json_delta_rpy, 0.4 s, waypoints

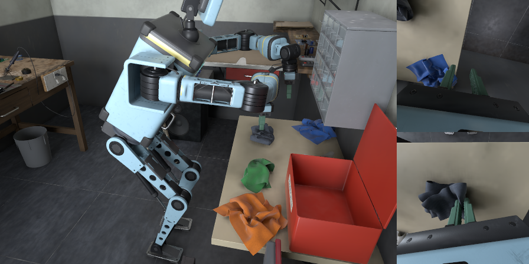R 451 80 37, 2 -7 -100, -25 97 -7, 8. L 567 267 135, 12 1 -99, 0 100 1, 35. Base. Camera 430 -1146 672, -19 85 -49, 97 22 0

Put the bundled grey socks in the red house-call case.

{"right": {"position": {"x": 6.6, "y": -56.3, "z": 128.2}, "rotation": {"roll": 4.5, "pitch": 1.8, "yaw": -27.8}, "grip": 0.04}, "left": {"position": {"x": 1.2, "y": 0.7, "z": 0.0}, "rotation": {"roll": -0.5, "pitch": 1.2, "yaw": 0.3}}, "base": {"forward": 0.0, "left": -0.1, "turn_left": 0.0}}
